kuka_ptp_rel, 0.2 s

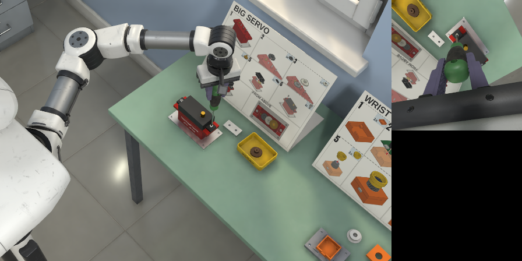R joints -31 99 80 88 82 100 64, 783 -124 252, 2 0 -100, -85 52 -1, 31. Torso joints 584. Camera 7 -647 1494, 43 33 -84, 66 -75 5

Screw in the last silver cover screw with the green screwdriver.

PTP_REL {A1 0.00, A2 0.86, A3 0.99, A4 -0.42, A5 -1.12, A6 -0.61, A7 25.88}
GRIP(21.6)
